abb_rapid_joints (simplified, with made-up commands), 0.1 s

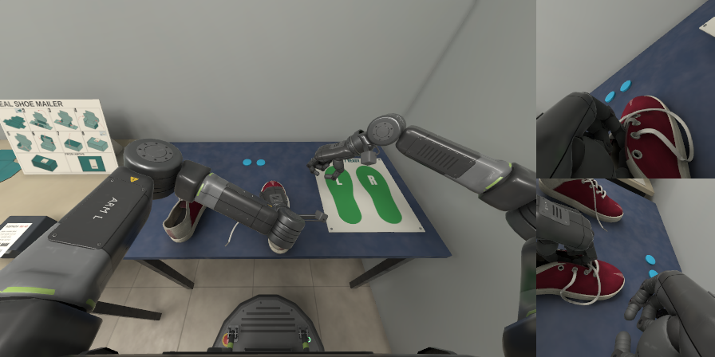R joints 79 54 -77 99 99 -60 -20, 485 -175 166, -8 4 -100, 47 88 0, 6, tips 18 32 106, 18 62 108, 6 44 74, -10 41 66, -21 39 59. L joints 86 4 -116 108 27 -98 122, 441 -26 68, 30 8 -95, -94 -13 -31, 0, tips 18 -38 107, 19 -52 109, 7 -44 68, -10 -42 60, -22 -40 54. Torso joints 275. Base. Head 0 46. Camera 100 -2 602, 66 0 -76, 0 -100 0
T_ROB_R: MoveAbsJ [79.2,53.5,-76.9,98.6,98.9,-59.7,-20.5], v10, fine, tool0;
T_ROB_R: g_MoveTo 5.7;
T_ROB_R: Set_thumb [17.6,32.0,106.4];
T_ROB_R: Set_index [18.2,61.9,108.2];
T_ROB_R: Set_middle [6.2,43.6,74.0];
T_ROB_R: Set_ring [-9.5,40.5,66.0];
T_ROB_R: Set_little [-20.9,38.7,59.5];
T_ROB_L: MoveAbsJ [85.6,4.4,-115.7,107.9,27.0,-98.4,122.1], v10, fine, tool0;
T_ROB_L: g_MoveTo 0.0;
T_ROB_L: Set_thumb [17.6,-38.2,107.0];
T_ROB_L: Set_index [19.4,-51.6,108.6];
T_ROB_L: Set_middle [6.6,-44.3,67.5];
T_ROB_L: Set_ring [-10.1,-41.9,60.2];
T_ROB_L: Set_little [-21.7,-40.1,54.4];
Set_torso [275.2];
Set_base [0.0,0.0,0.0];
Set_head [0.0,45.8];

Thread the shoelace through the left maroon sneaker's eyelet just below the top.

T_ROB_R: MoveAbsJ [79.2,53.5,-76.9,98.6,98.9,-59.7,-20.4], v10, fine, tool0;
T_ROB_R: g_MoveTo 5.9;
T_ROB_R: Set_thumb [17.7,31.8,106.6];
T_ROB_R: Set_index [18.1,61.8,108.1];
T_ROB_R: Set_middle [6.6,43.6,73.4];
T_ROB_R: Set_ring [-9.6,39.8,65.7];
T_ROB_R: Set_little [-20.6,38.8,59.5];
T_ROB_L: MoveAbsJ [86.0,4.4,-115.2,108.0,27.4,-98.6,121.7], v20, fine, tool0;
T_ROB_L: Set_thumb [17.6,-42.3,104.9];
T_ROB_L: Set_index [20.0,-47.4,105.9];
T_ROB_L: Set_middle [6.6,-43.6,66.8];
T_ROB_L: Set_ring [-10.0,-41.9,59.7];
T_ROB_L: Set_little [-21.4,-40.3,54.0];
